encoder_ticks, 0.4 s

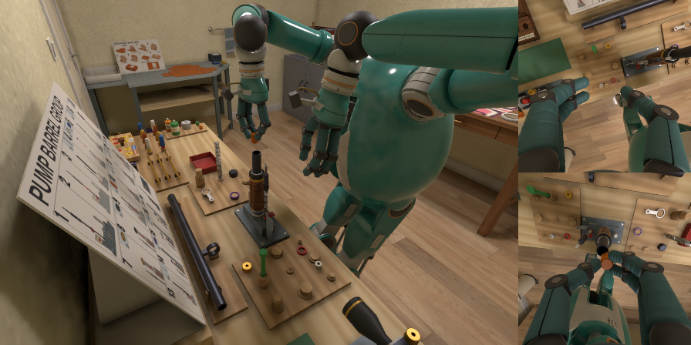R joints 121 26 -81 83 -67 87 -34, 404 87 315, -2 1 -100, 43 -90 -1, 9, tips 0 -13 144, 12 13 146, -12 14 146. L joints 140 103 -109 138 -75 79 -36, 336 287 333, 26 -2 -97, -8 -100 0, 45, tips 0 32 146, 12 -30 147, -12 -30 146. Torso joints 474. Base. Camera 542 733 617, -19 -82 -54, -97 23 -1
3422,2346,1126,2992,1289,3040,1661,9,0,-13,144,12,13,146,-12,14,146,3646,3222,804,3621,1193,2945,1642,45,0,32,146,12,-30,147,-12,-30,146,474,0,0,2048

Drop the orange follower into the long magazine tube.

3415,2332,1116,3010,1266,3013,1686,0,0,-5,141,12,6,144,-12,6,143,3647,3224,805,3622,1193,2946,1641,45,0,32,146,12,-30,147,-12,-30,146,474,0,0,2048
